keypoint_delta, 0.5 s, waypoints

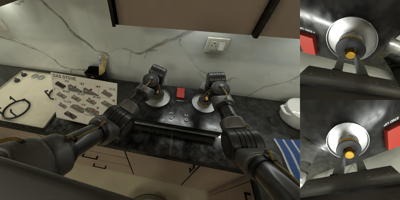R 344 622 555, 17 94 31, -87 0 49, 29. L 44 622 611, 3 94 34, -100 0 7, 29. Base. Camera 771, 0 76 65, 100 0 0

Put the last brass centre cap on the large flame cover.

R501508500495501503505500497 L500508499506500501495500501 B500500500
